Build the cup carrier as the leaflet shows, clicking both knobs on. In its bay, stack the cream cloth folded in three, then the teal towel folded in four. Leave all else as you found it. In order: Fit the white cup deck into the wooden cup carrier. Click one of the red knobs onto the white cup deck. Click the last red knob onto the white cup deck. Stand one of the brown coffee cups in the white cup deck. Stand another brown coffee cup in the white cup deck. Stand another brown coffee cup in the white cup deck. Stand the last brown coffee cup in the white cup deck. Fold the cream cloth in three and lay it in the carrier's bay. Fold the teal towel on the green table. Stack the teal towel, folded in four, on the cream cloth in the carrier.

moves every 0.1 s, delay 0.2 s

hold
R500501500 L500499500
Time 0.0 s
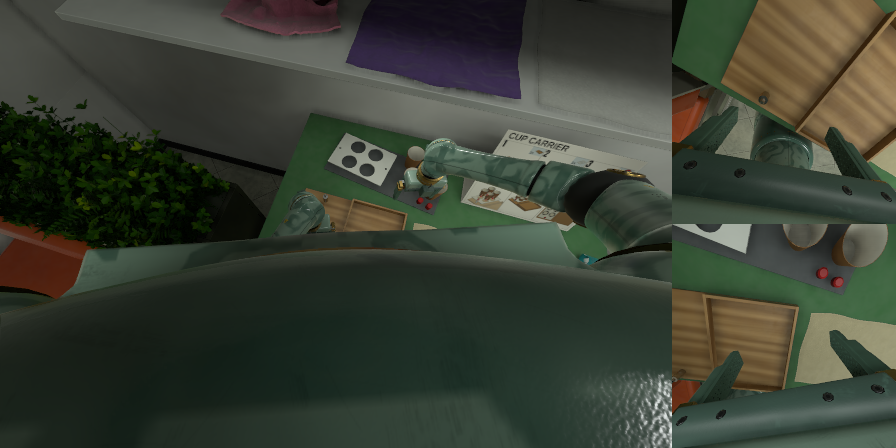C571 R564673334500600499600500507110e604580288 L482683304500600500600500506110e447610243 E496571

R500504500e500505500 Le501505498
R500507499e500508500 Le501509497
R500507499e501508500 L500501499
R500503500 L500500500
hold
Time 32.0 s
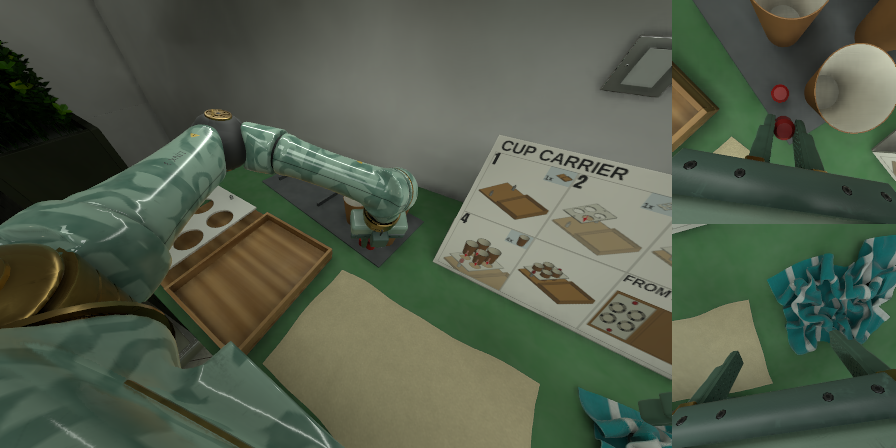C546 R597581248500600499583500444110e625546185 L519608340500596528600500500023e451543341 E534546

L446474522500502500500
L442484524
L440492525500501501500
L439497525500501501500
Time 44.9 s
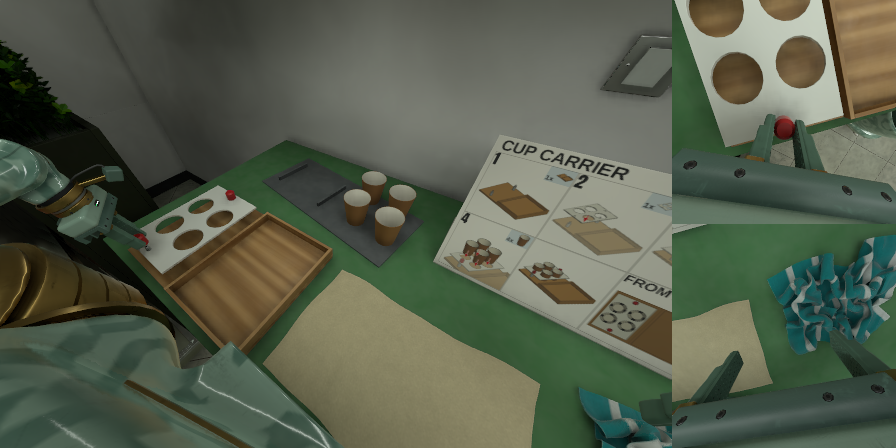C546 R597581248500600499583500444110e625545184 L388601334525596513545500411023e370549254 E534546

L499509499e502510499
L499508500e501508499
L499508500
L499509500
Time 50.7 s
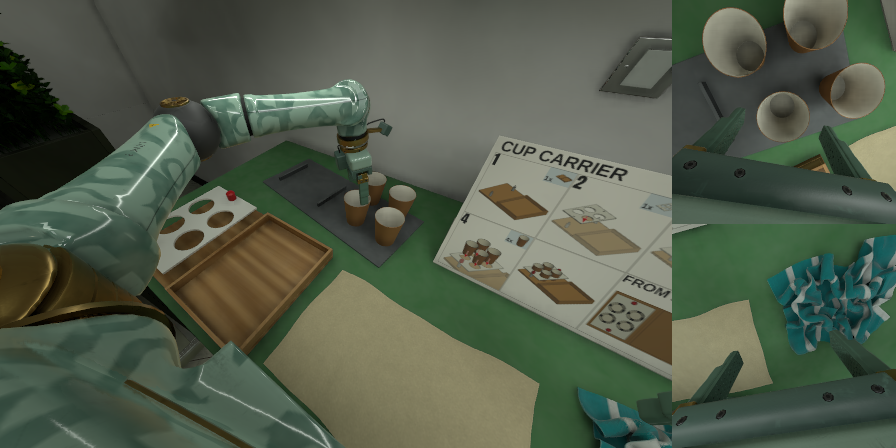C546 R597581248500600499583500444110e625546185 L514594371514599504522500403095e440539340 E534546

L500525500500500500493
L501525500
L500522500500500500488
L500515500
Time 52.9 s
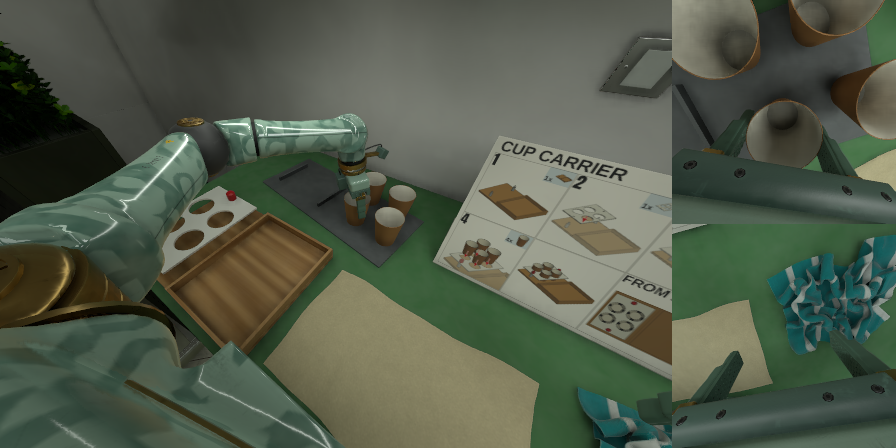C546 R597581248500600499583500444110e625546185 L515608372514599503522500403073e441546340 E534546

L500500500500500500497
hold
L500496500
L500491500
L497481499500500500497
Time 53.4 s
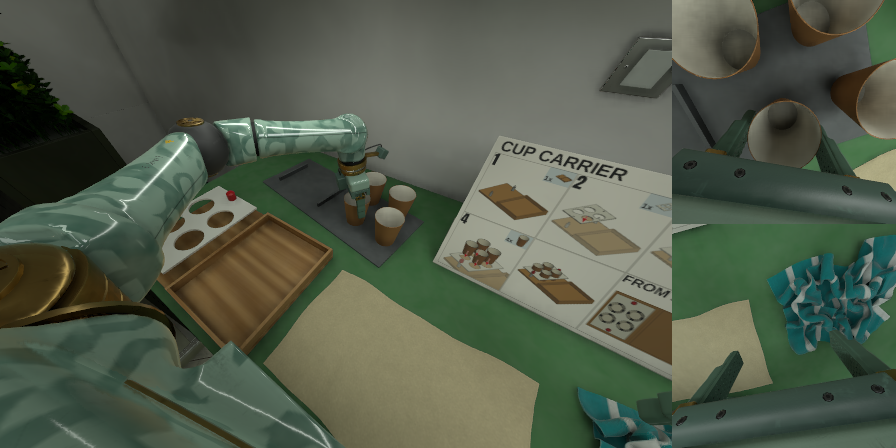C546 R597581248500600499583500444110e625546185 L515608372514599503522500403070e441546340 E534546

L491472498
L479467496
L464469495500501500500
L451474493
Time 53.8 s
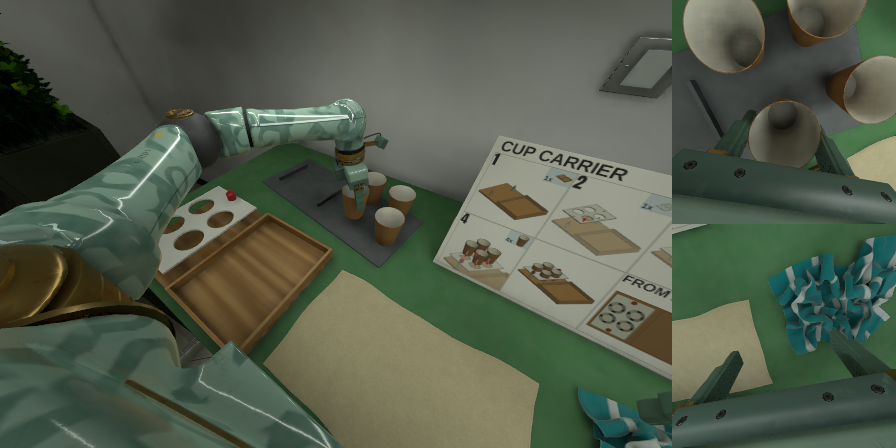C546 R597581248500600499583500444110e625546185 L512600371514599504522500403069e439543340 E534546

L442480492
L437486491500501500500
L435492491
L434497491
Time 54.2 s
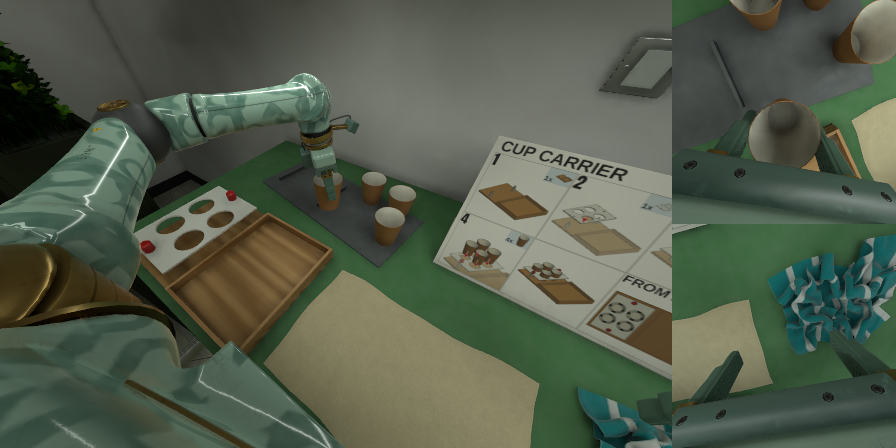C546 R597581248500600499583500444110e625546184 L491590368514599504522501402068e421538336 E534546

L433499491
L433500491499501501500
L433500491
L433500491500501500500
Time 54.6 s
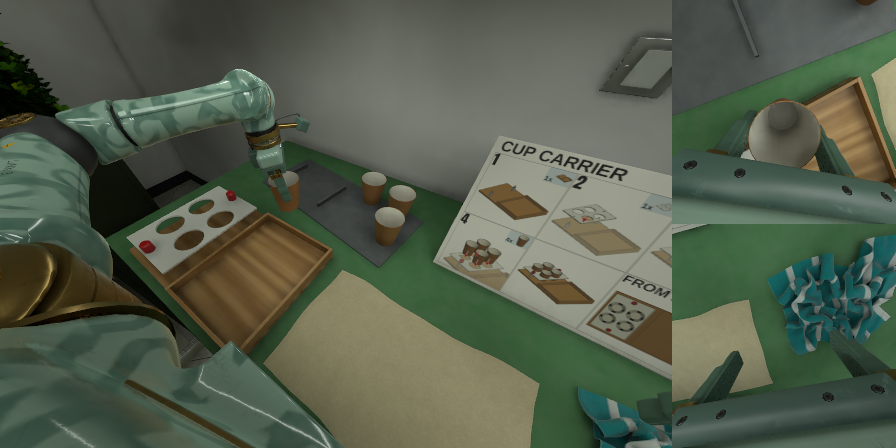C546 R597581248500600499583500444110e625546184 L464588365515599504521501402068e399539324 E534546

L433500491500501500500
L433500490
L433500490e477503461
L433500491500501501500e481505462
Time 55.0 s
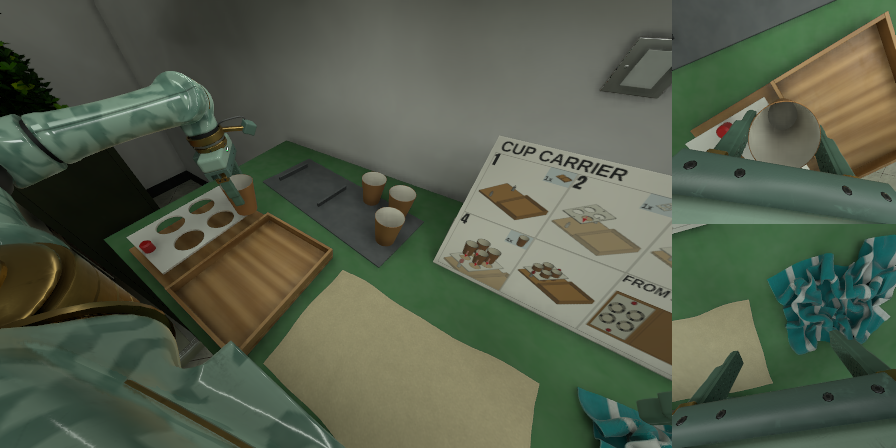C546 R597581248500600499583500444110e625546185 L437588361515599503519501402068e383539306 E534546

L434501491e485506466
L436503491e489505471
L440503492e492504476
L449504493500501501500e495505483
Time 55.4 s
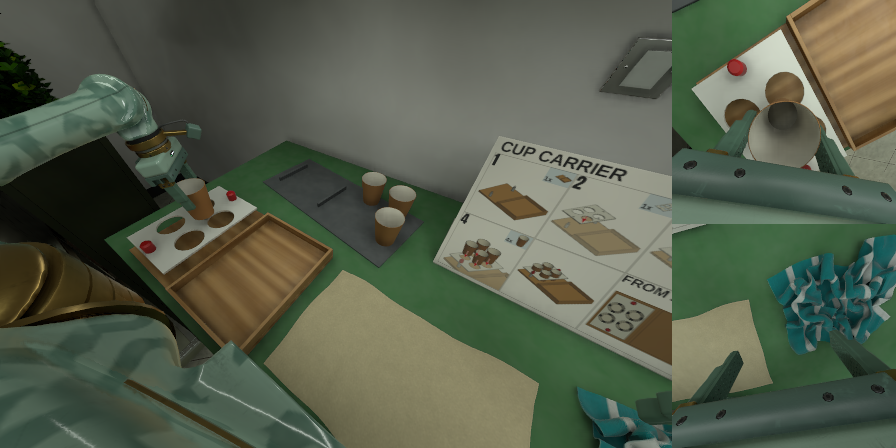C546 R597582248500600500583500444110e625546185 L410589358515599503518500402068e375541290 E534546

L464502495
L479501497
L492500499
hold
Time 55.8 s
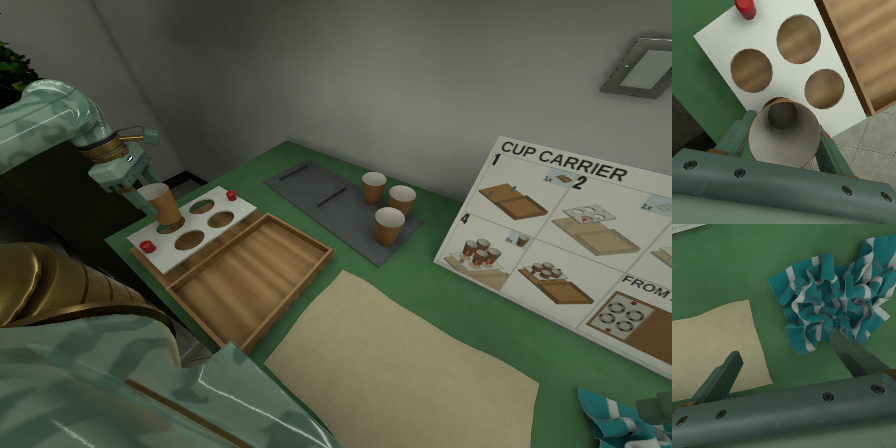C546 R597582248500600499583500444110e625546185 L391590355515599503517500401068e372542282 E534546

hold
hold
L500504500
L499510500
L499520500
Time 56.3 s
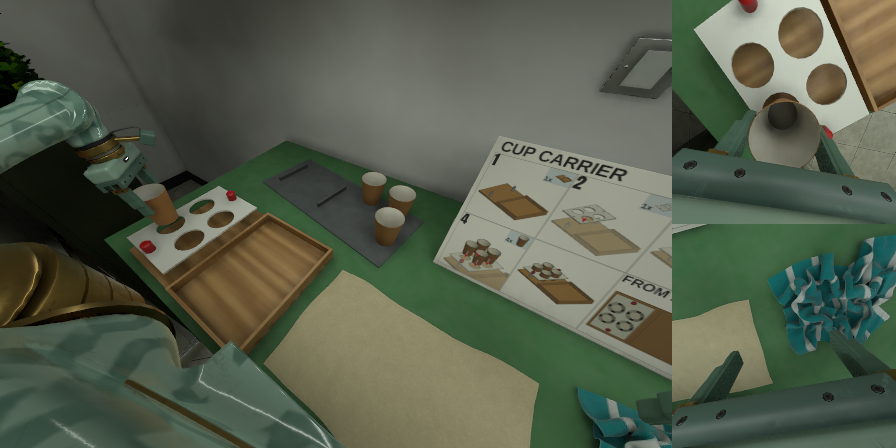C546 R597582248500600499583500444110e625546185 L390590355514599503517501401068e372542282 E534546

L499527500
L500528500
L500525500
L500518500e500507499
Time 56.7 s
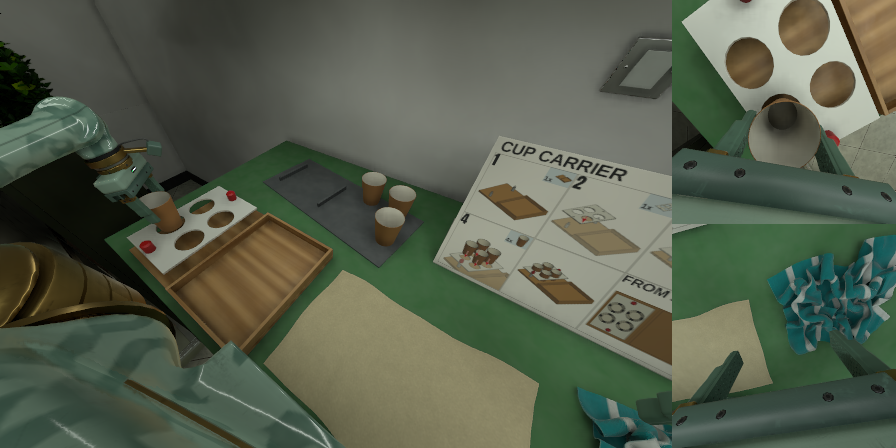C546 R597582248500600499583500444110e625546185 L389598355514599503517500401068e372544281 E534546

L500511500
L500505499
hold
hold
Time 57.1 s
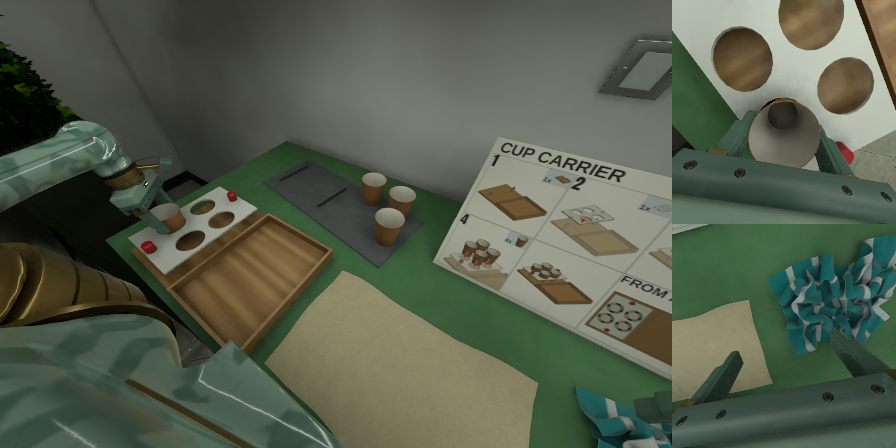C546 R597582248500600500583500444110e625546185 L390607356514599503517501401068e372547282 E534546

hold
L499500500500500500505
hold
L500499500500500500512
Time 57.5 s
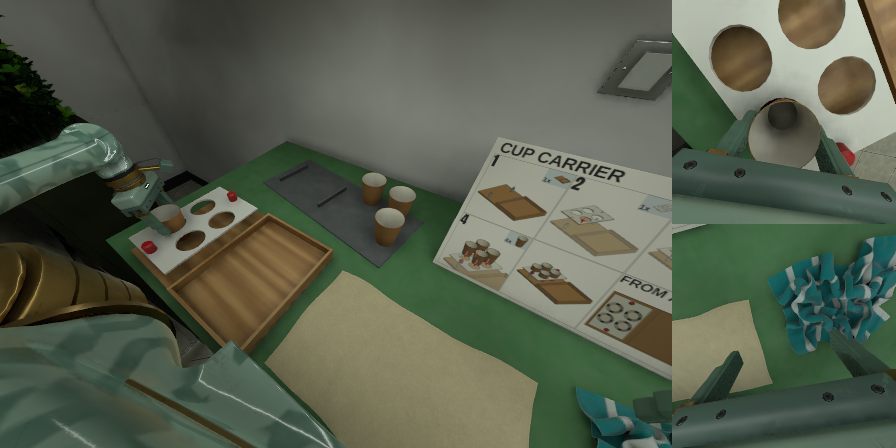C546 R597582248500600499583500444110e625546185 L390607355514599503517501401068e372547282 E534546

L500496499
L500492499500500500505
L501482499
L504474500
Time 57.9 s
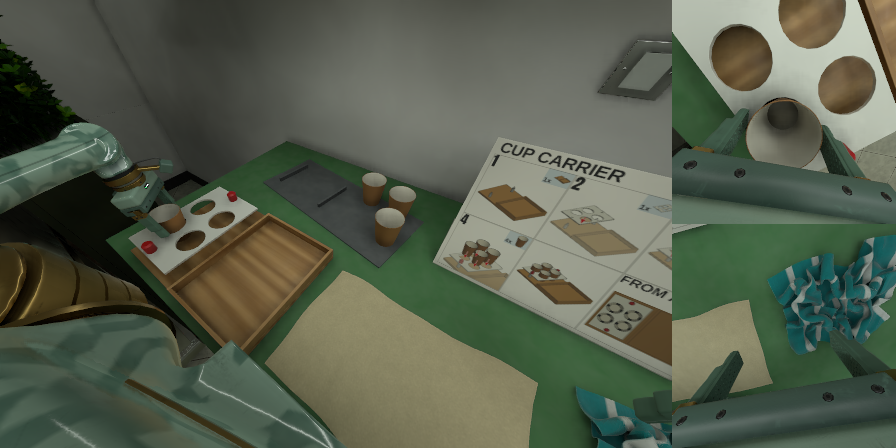C546 R597582248500600499583500444110e625546185 L390607355514599503517501401086e372547282 E534546

L516471499
L531474499e501494505
L549483499e503495511
L562491500500499499500e506496519
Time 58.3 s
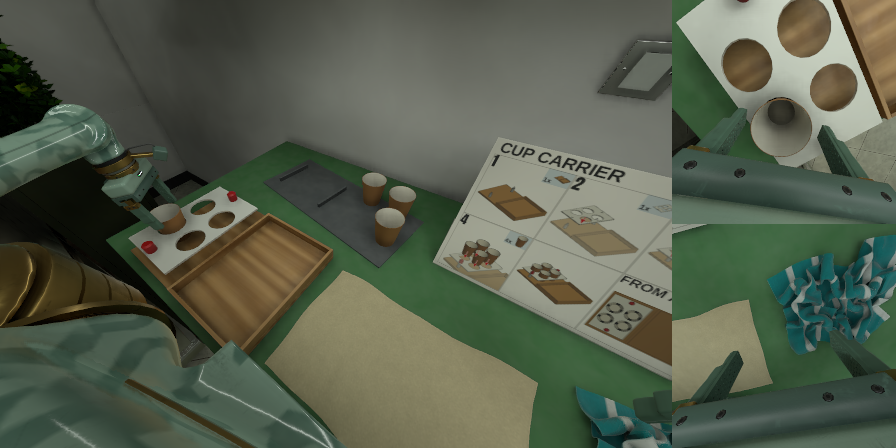C546 R597582248500600499583500444110e625546185 L392598355514599503517501402091e372544282 E534546

L569497499e508496525
L571499499499499500500e512495532
L571499498e516495538
L571501498
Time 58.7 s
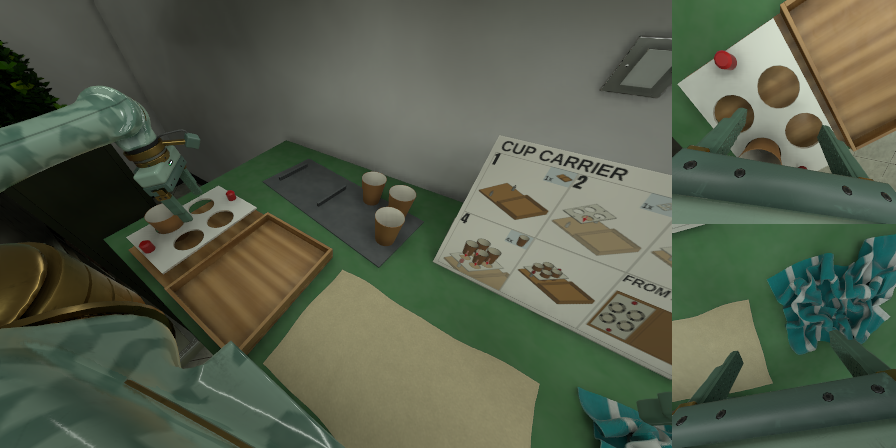C546 R597582248500600499583500444110e625546184 L416592355514599503518501402091e374541288 E534546

L572499499500499499500
L572500498
L571500499
L571500499
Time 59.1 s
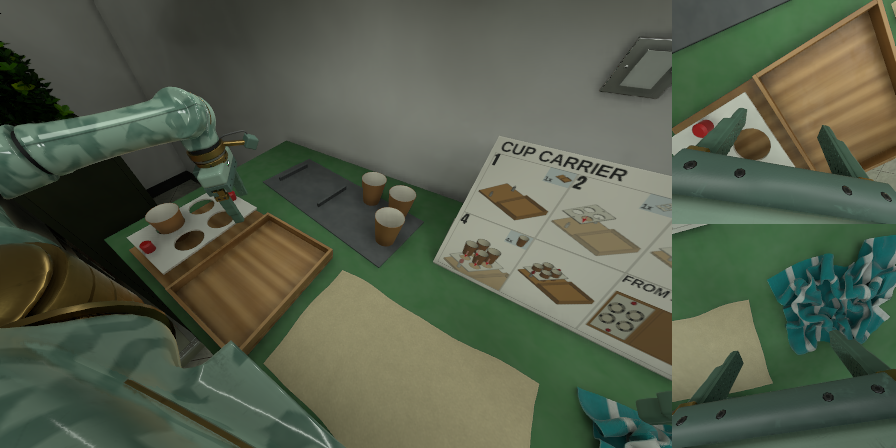C546 R597582248500600499583500444110e625546185 L445592354513599503519500402091e382539305 E534546

L571500499500499499500e549496543
L572500498
L572499499
L571500499500500499503
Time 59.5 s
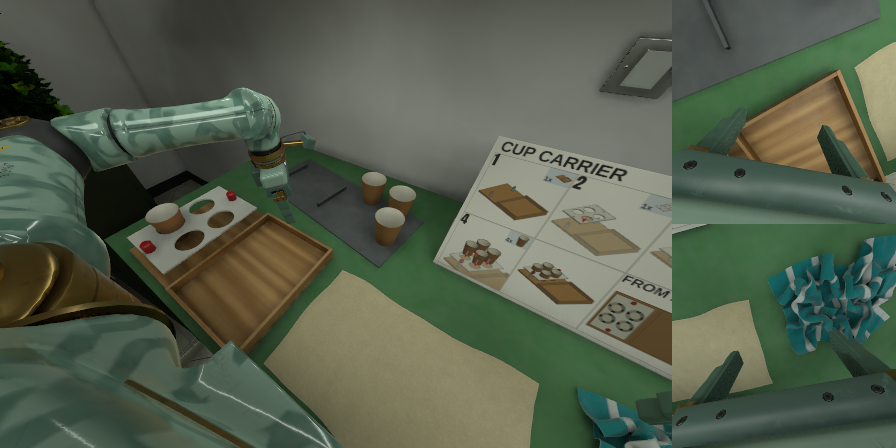C546 R597582248500600499583500444110e625546185 L475593353513599503520500402091e400539324 E534546

L571501499500499499500
L571501499
L569502499
L563502500
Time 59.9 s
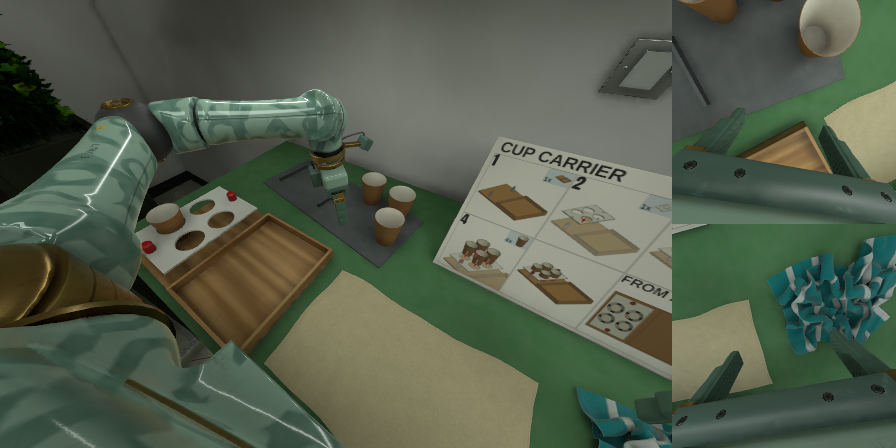C546 R597582248500600499583500444110e625546185 L504593353514599503521500402094e425538337 E534546

L548502500501499499500e547498502
L532501500
L516500501
hold
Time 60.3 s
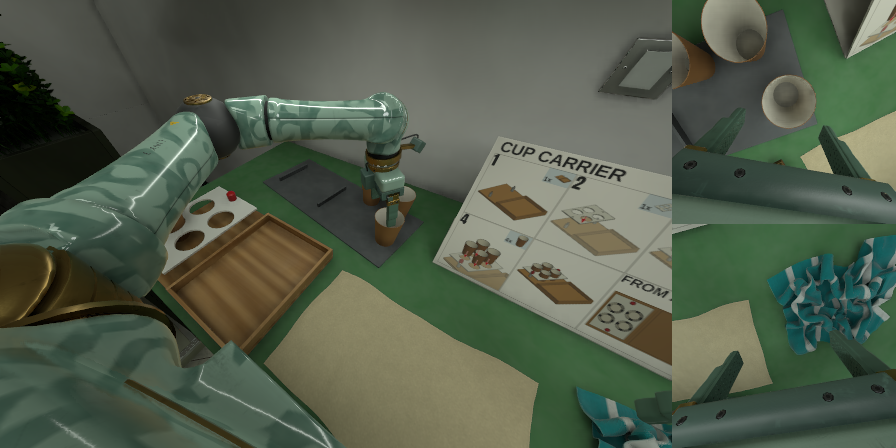C546 R597582248500600499583500444110e625546185 L530594352514599503522500402094e450537341 E534546

hold
L499500500
hold
hold
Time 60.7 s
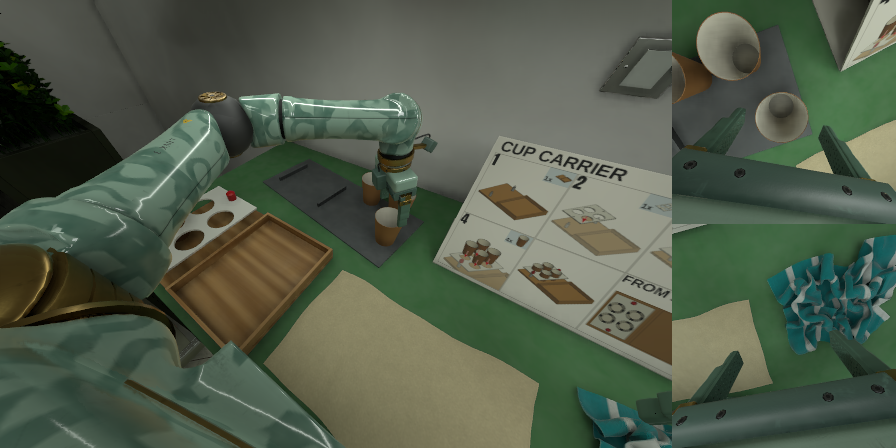C546 R597582248500600499583500444110e625546185 L534594352514599504522500403094e454537341 E534546

L500505500
L500512501
L500521501
L500526501500500500494
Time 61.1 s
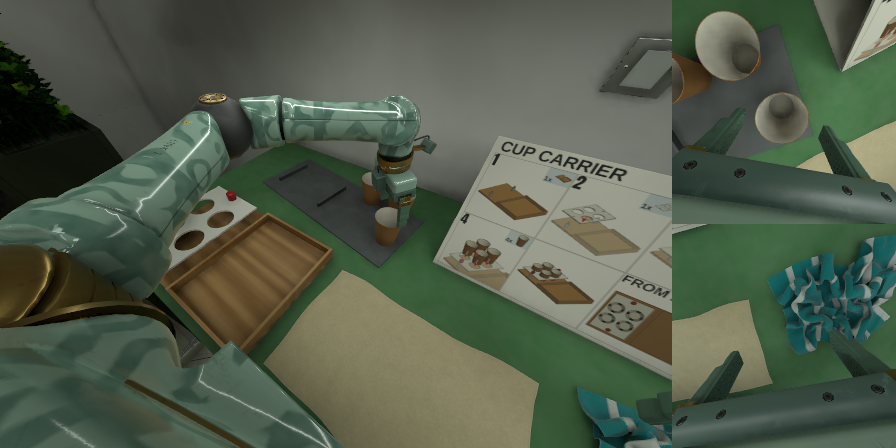C546 R597582248500600499583500444110e625546185 L534595353514599504522500403094e454538341 E534546

L500525500
L500521500500500500494
L500515500
L499509500
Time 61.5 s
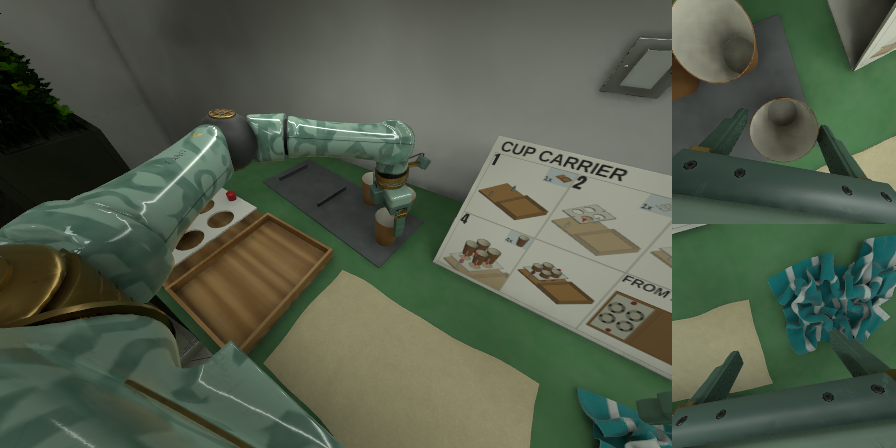C546 R597582248500600499583500444110e625546185 L534605353514599503522500402082e454543340 E534546

hold
hold
hold
L500500500500500500497
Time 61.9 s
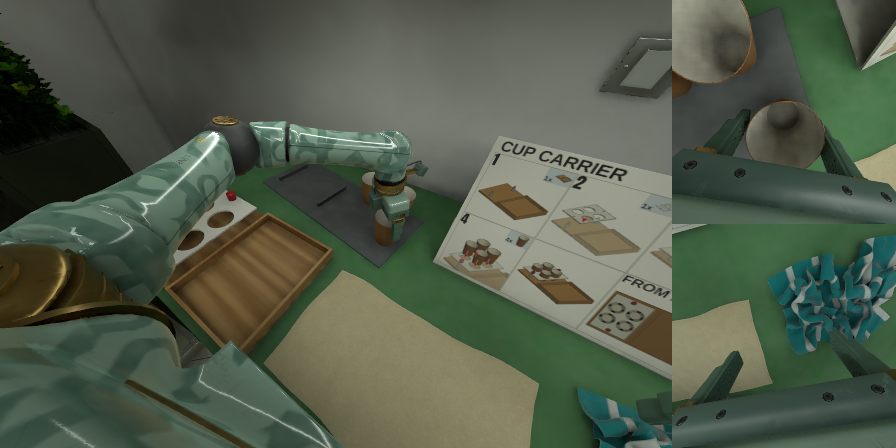C546 R597582248500600499583500444110e625546185 L534609353514599503522500403082e455546340 E534546

L500500500500500500496
L500500499500500500497
hold
L500499499500500500497
hold
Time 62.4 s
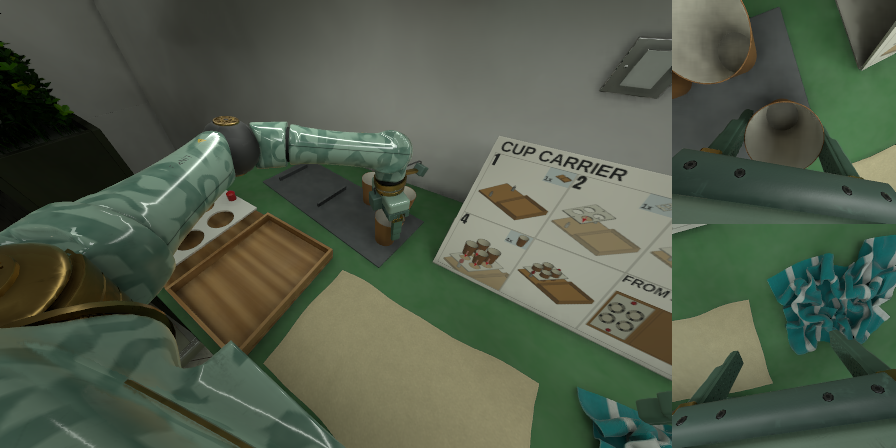C546 R597582248500600499583500444110e625546185 L534609353514599503522500403076e455546340 E534546

hold
L499499500500500500497
hold
hold
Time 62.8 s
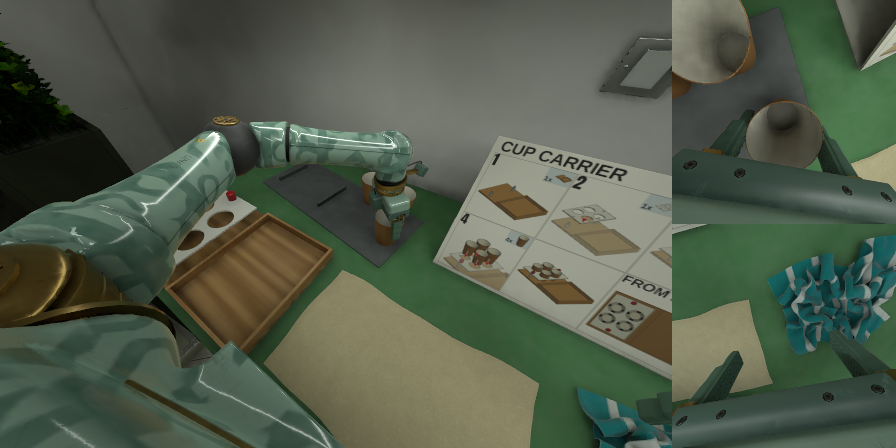C546 R597582248500600499583500444110e625546185 L534609353514599503522500403073e455546340 E534546

hold
L500500500500500500497
hold
hold
hold
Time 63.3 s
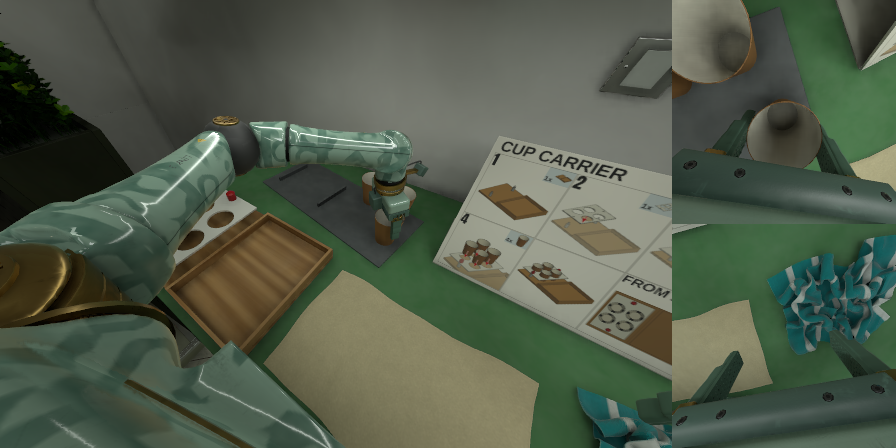C546 R597582248500600499583500444110e625546185 L534609353514599503522500403071e455546340 E534546

L500492499
L499484499500500500497
L493473500500500500496
L484466502500500500508
L469462505500500500508
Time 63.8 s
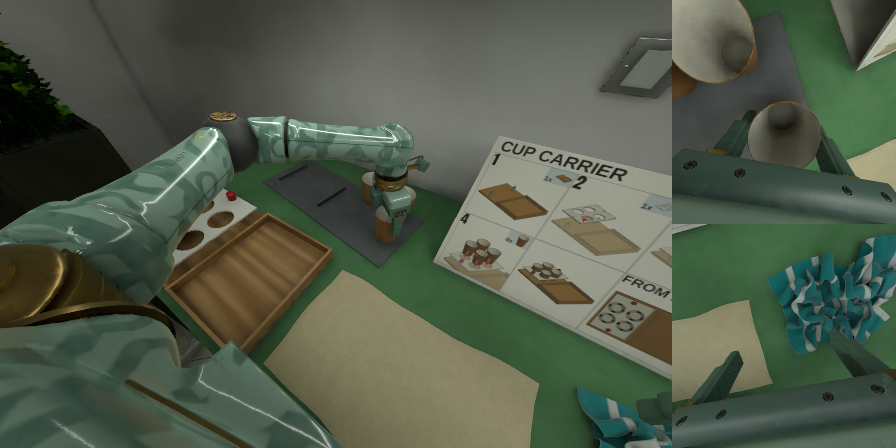C546 R597582248500600499583500444110e625546185 L534605353514599503522500403069e454544340 E534546

L455464507500501500500
L443470508
L437477509
L433487510500501501500
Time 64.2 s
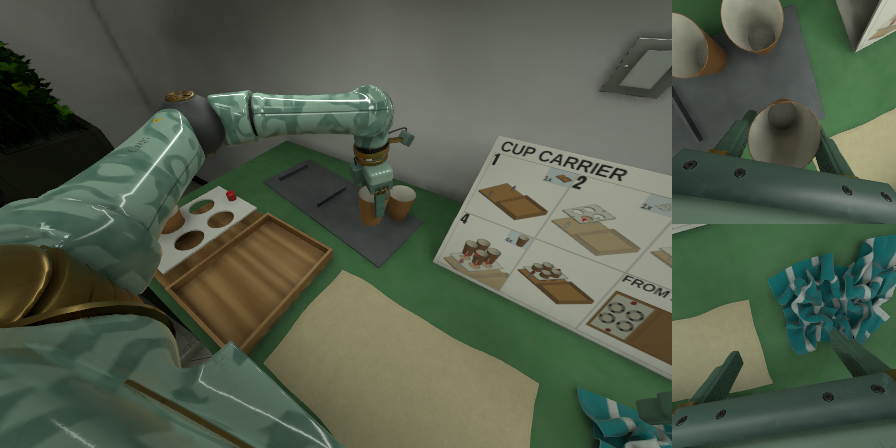C546 R597582248500600499583500444110e625546185 L519590355515599504522501402068e442537341 E534546

L431494511
L430499511
L430500510499501501500
L430500510
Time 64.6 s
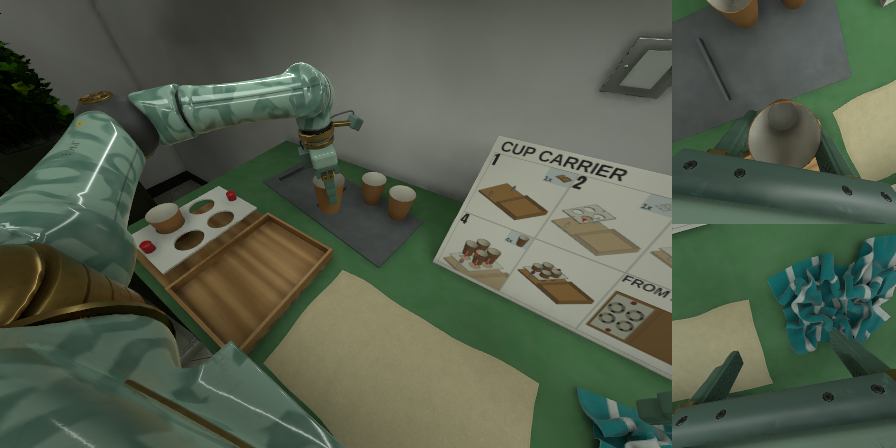C546 R597582248499600499583500444110e625546184 L492585360515599504521501402068e418535335 E534546

L429500511
L429500511
L429500511500501500500
L430500510
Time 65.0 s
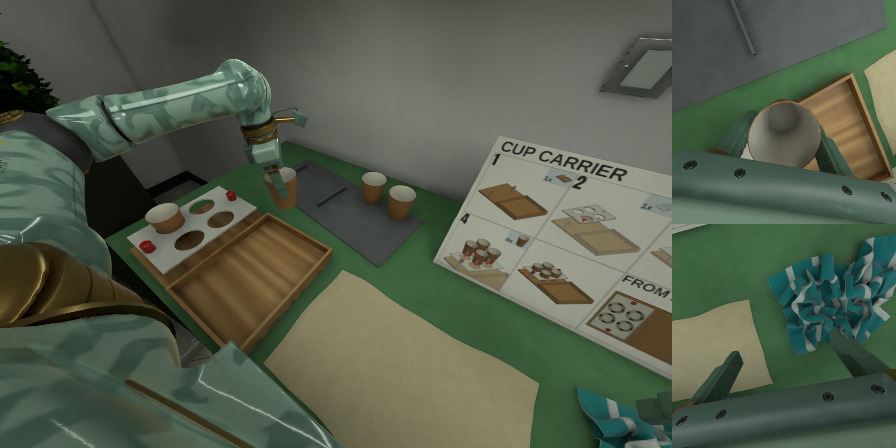C546 R597582248500600499583500444110e625546185 L463585364515599503520500402068e398538323 E534546

L430501510
L431503511501501501500
L432506511
L434509510e488504483
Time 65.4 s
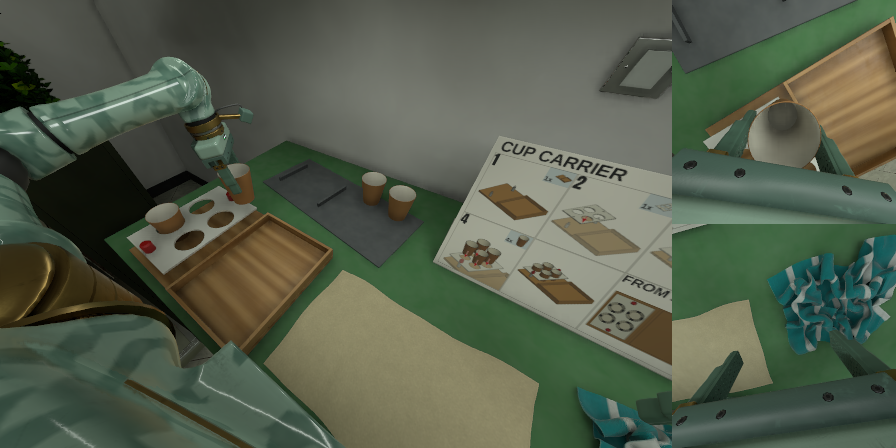C546 R597582248500600499583500444110e625546185 L434585369515599503519500402068e385539310 E534546

L439511509e491505488
L454510507e495504492
L470507505e498502497
L485504502
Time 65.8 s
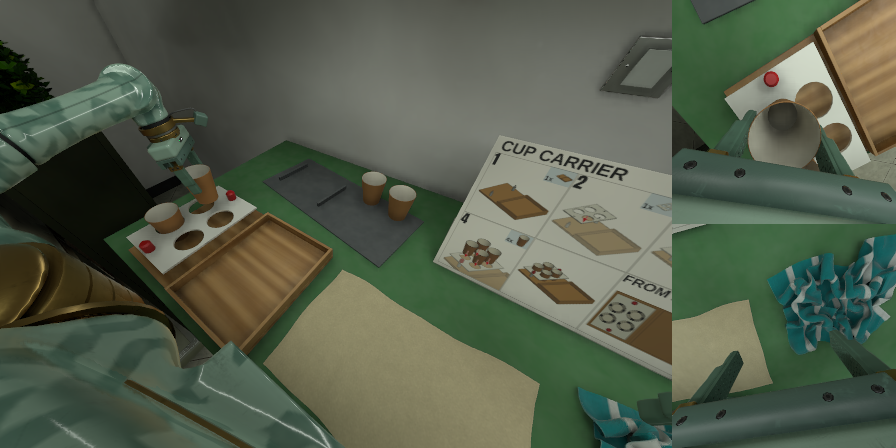C546 R597581248500600499583500444110e625546184 L408589373515599503518500402068e380540302 E534546

L495501501
hold
hold
L500505499
L499511499
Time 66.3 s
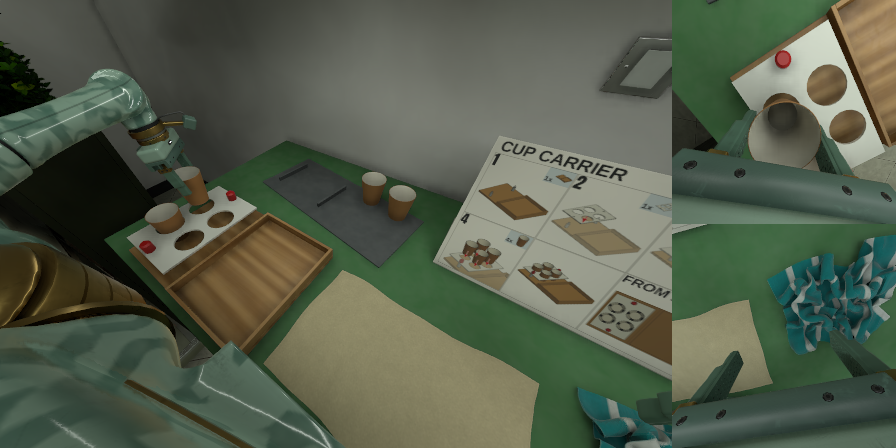C546 R597582248500600499583500444110e625546185 L403590374515599503518500402068e380540301 E534546

L499520500
L499527500
L500529500
L499525500
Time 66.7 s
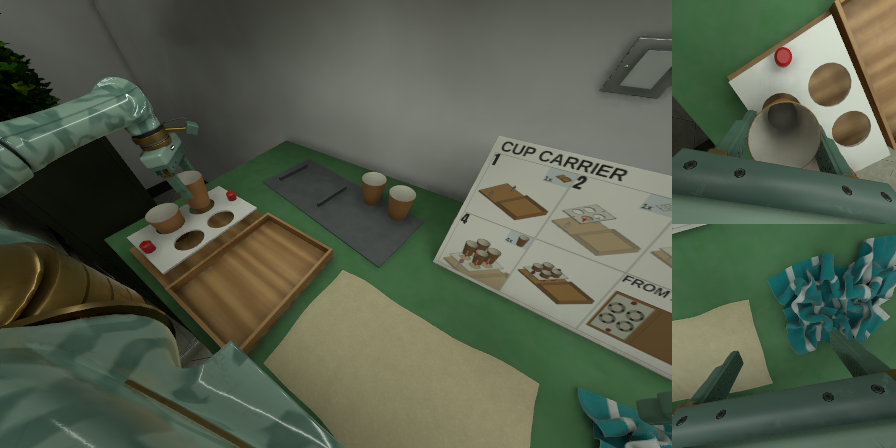C546 R597582248500600499583500444110e625546185 L403595374514599503518500402068e380541301 E534546

L499518500
L500511499
L500505499
L500501499
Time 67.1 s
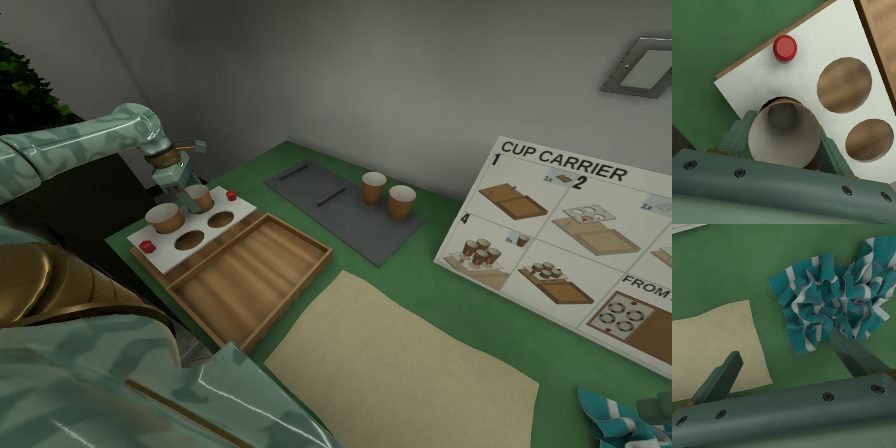C546 R597582248500600499583500444110e625546185 L402606374515599503518500402068e380541302 E534546

hold
hold
L500499500500500500510
L500499500500500500505
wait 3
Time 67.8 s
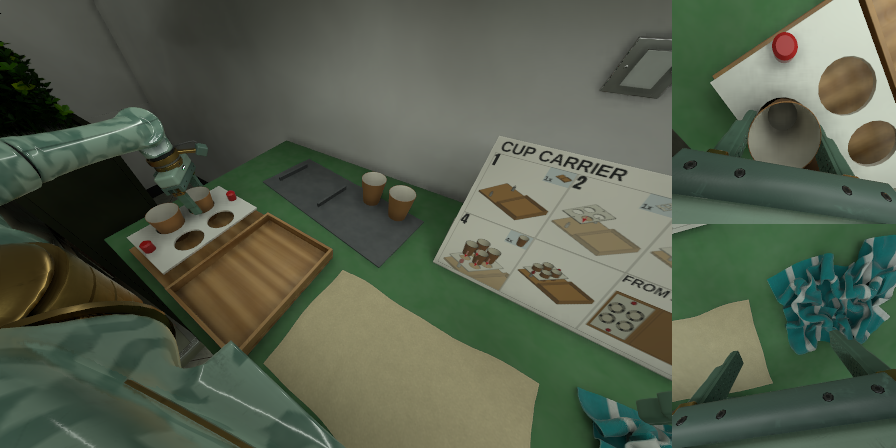C546 R597582248500600499583500444110e625546185 L402607374515599503518500402068e380541302 E534546

hold
L500498500500500500512
L500496500
L500489500500500500505
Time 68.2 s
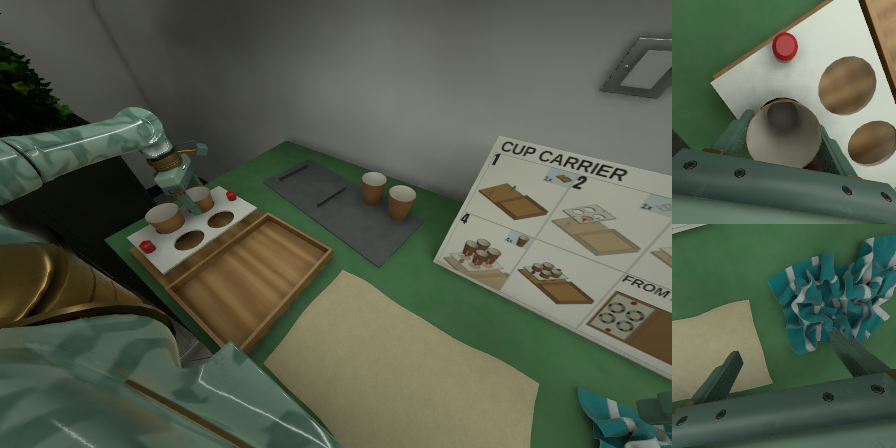C546 R597582248500600499583500444110e625546185 L402607374515599503518500402073e380541302 E534546

L500479499
L508472500500501500500
L521471503500501499500
L538477506500501497500
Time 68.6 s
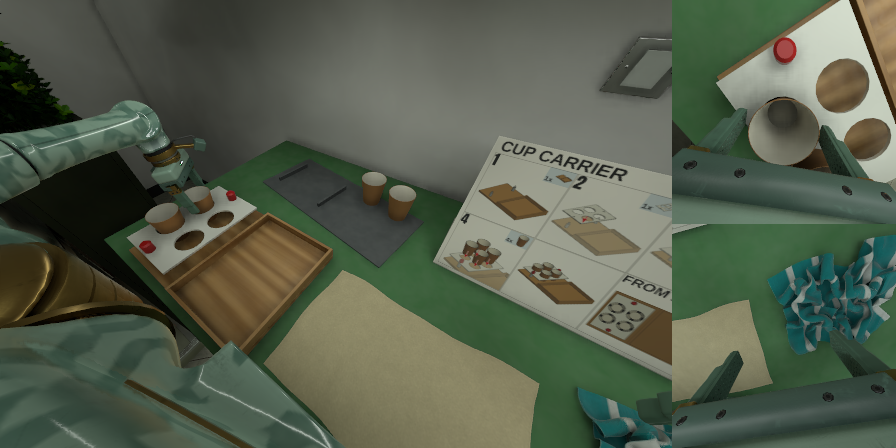C546 R597582248500600499583500444110e625546185 L403602374515599503518500402090e380541301 E534546

L554486509501501496500
L565493511501502496500
L569496512501502495500
L570498512500502495500
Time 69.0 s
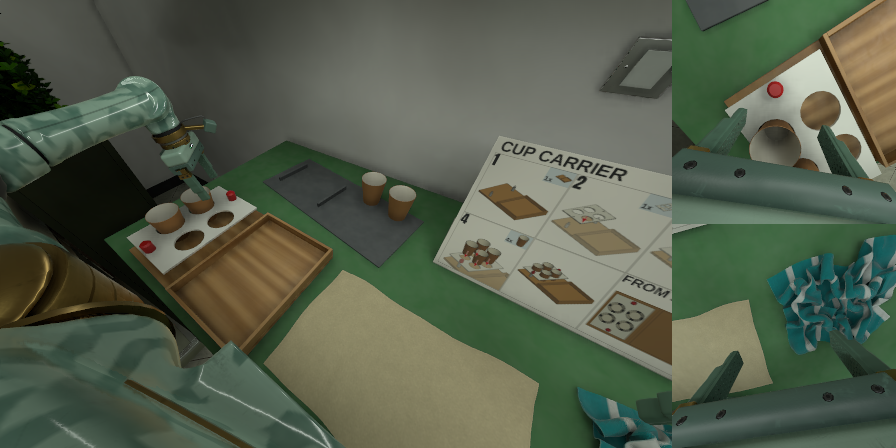C546 R597582248500600499583500444110e625546185 L417593376518598503516500401090e382540306 E534546

L570499511500502495500
L570499511501501495500e531496530
L569499511501501494500e534494529
L569498512501501494500
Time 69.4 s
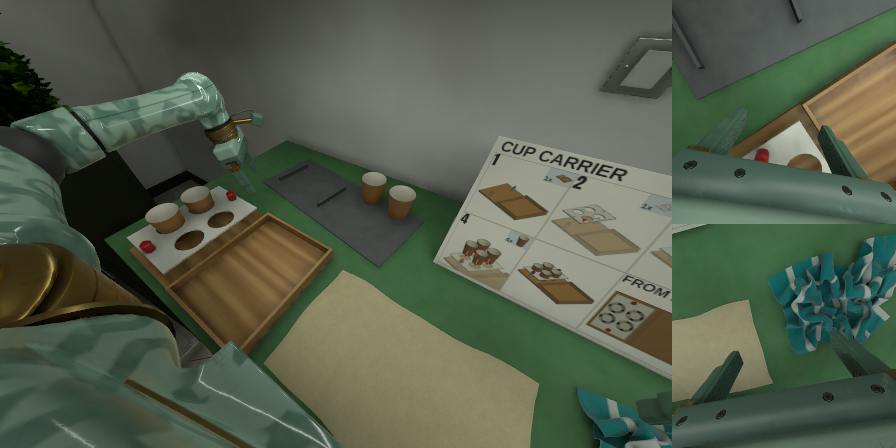C546 R597582248500600499583500444110e625546185 L446592381524597503514500401090e393539318 E534546

L569499512501502495500
L569499512501502495500
L569499512501501495500
L569500512501501495503
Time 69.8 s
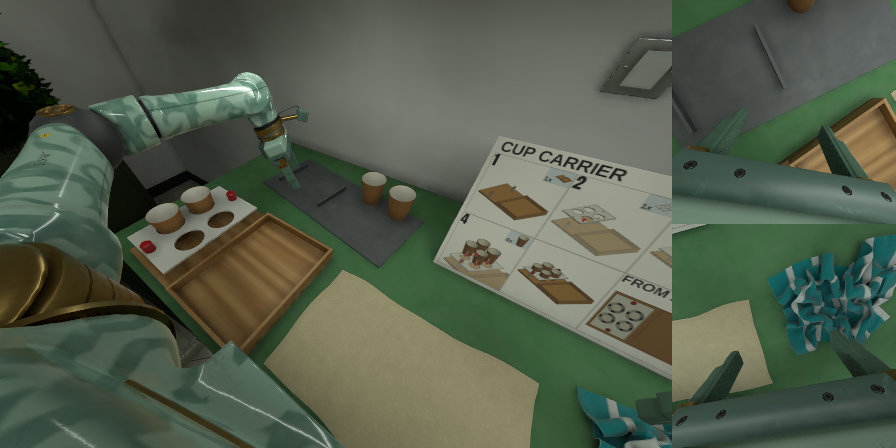C546 R597582248500600499583500444110e625546185 L475592386531595503512500401090e409538330 E534546

L569501512502502495500
L568502511502502495500
L565502511501501495500e560503507
L554502510501501495500
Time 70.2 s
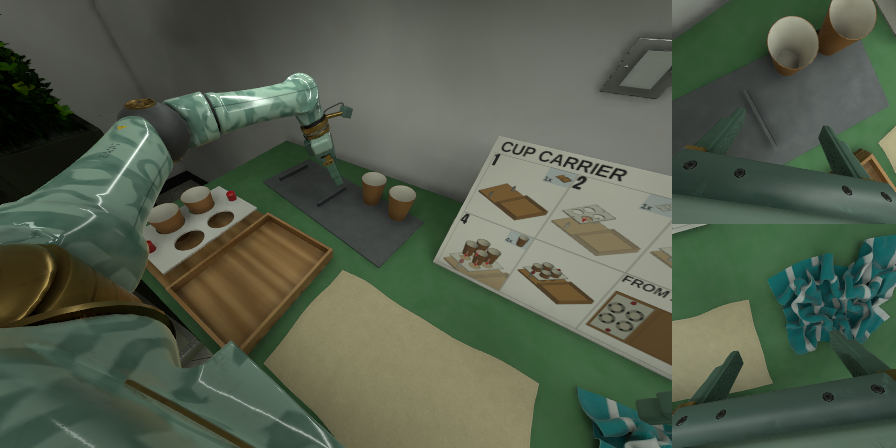C546 R597582248500600499583500444110e625546185 L504592390537593503509500400093e431539339 E534546

L539501508
L521502505501500498500
L508500503
hold
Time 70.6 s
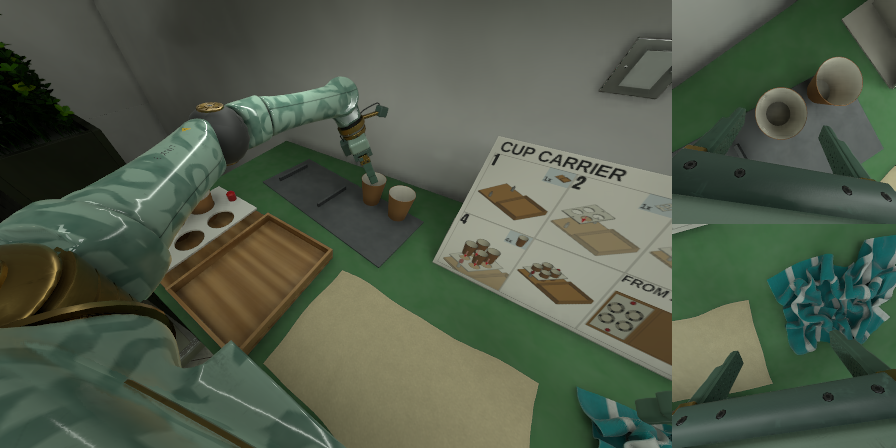C546 R597582248500600499583500444110e625546185 L527594394542591502507499400093e453541341 E534546

hold
hold
hold
L500505500
L502511500
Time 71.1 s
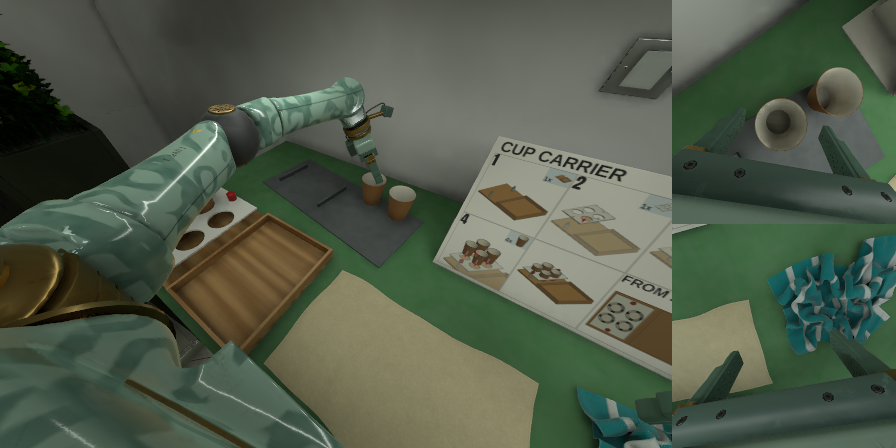C546 R597582248500600499583500444110e625546185 L529594395543590503507500400093e456541340 E534546

L504520500
L504524500500500500494
L503525500
L502521500501500500495
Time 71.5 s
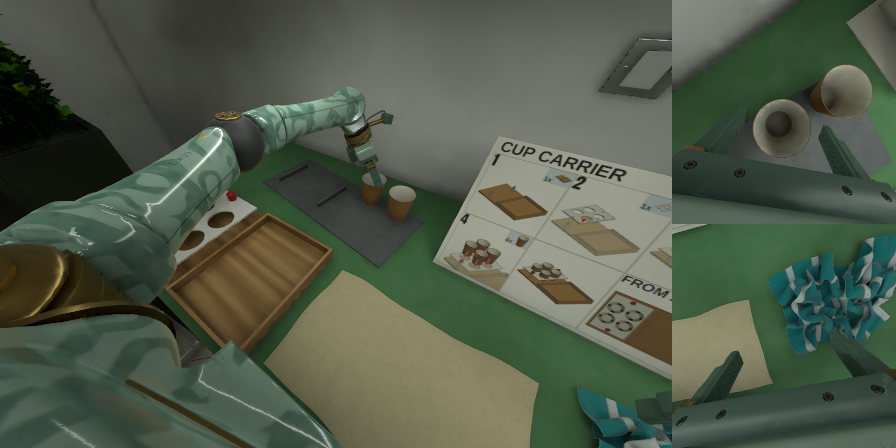C546 R597582248500600499583500444110e625546185 L530600395543590503507500400091e457544340 E534546

L500515500
L500508499
hold
hold
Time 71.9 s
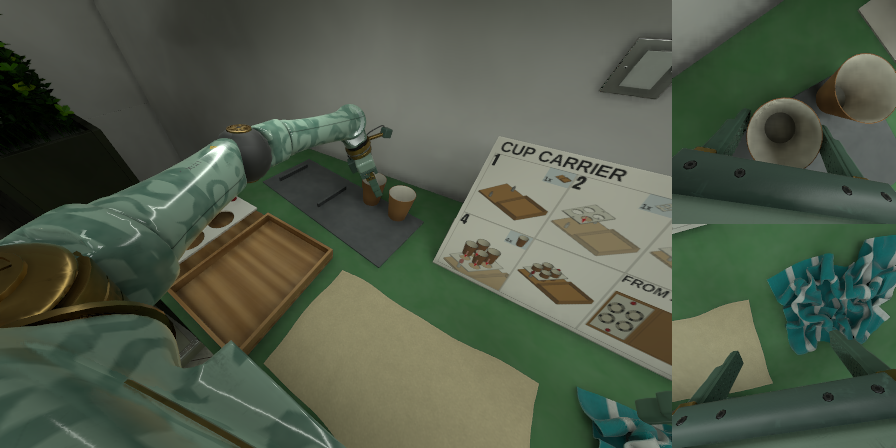C546 R597582248500600499583500444110e625546185 L531608395543590504507501400082e460549339 E534546

hold
L500499500500500500497
L500500500500500500496
L500500500500500500497
